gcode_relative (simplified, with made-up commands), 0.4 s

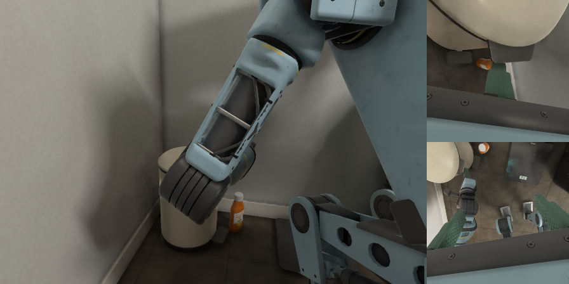R 491 88 755, 0 0 -100, 0 -100 0, 110. L 519 250 334, 63 2 -78, 59 -66 46, 0. Camera -207 456 729, 92 -19 -34, -19 -98 5

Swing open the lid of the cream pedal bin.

T2 G91 G1 X16.3 Y2.5 Z-13.1 A0.0 B0.0 C0.0 S0.3
